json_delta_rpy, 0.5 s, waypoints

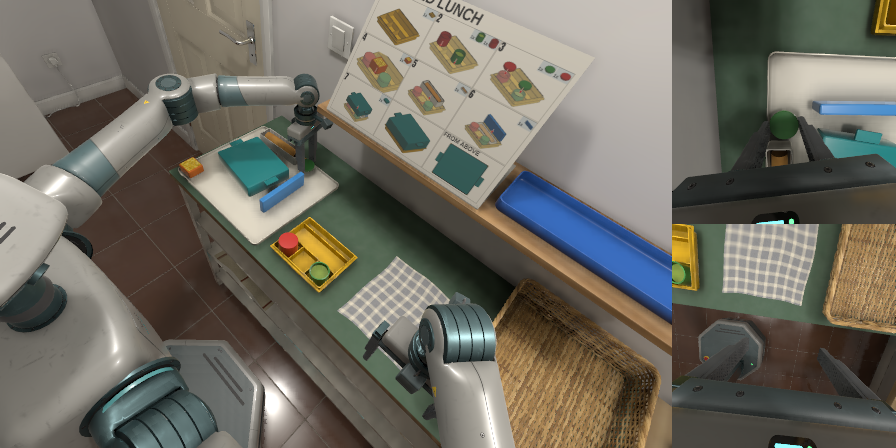R 393 -426 188, 0 0 -100, 0 -100 0, 128. L 768 202 41, 2 -7 -100, -98 -19 0, 52. Base. Camera 171 -380 825, 49 34 -80, 69 -72 11

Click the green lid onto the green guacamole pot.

{"right": {"position": {"x": -0.9, "y": -0.3, "z": 0.4}, "rotation": {"roll": -0.1, "pitch": -0.1, "yaw": 0.0}}, "left": {"position": {"x": -91.9, "y": -32.1, "z": 58.6}, "rotation": {"roll": -0.3, "pitch": 0.1, "yaw": 0.0}, "grip": 0.33}, "base": {"forward": 0.0, "left": -0.1, "turn_left": 0.0}}
